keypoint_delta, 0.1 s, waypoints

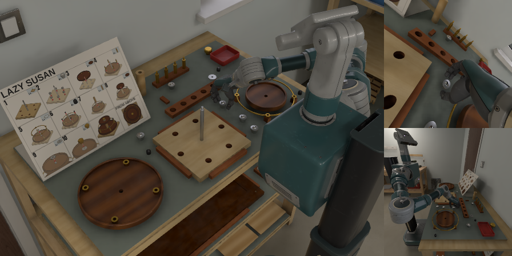R 108 1030 1172, 0 100 1, -68 -1 73, 41, tips 15 19 124, 23 75 125, 6 75 126, -10 40 66, -21 39 60. Base. Camera 1066, 0 70 71, 100 0 0

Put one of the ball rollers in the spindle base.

R500500500497499503503500496t500502500i500498500m500497500r500500499l500500500 B500500500
